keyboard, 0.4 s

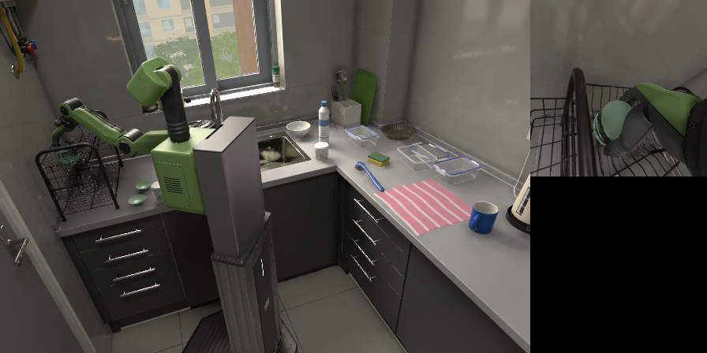R -908 595 1339, 1 100 -3, -93 2 37, 73, tips 15 3 124, 24 92 125, 6 90 124, -10 43 56. Base. Camera 1710, -4 51 86, 100 8 0

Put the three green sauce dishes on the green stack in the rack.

> z13 thumb 0 -12 -1 index 0 10 0 middle 0 11 0 ring 0 -1 2
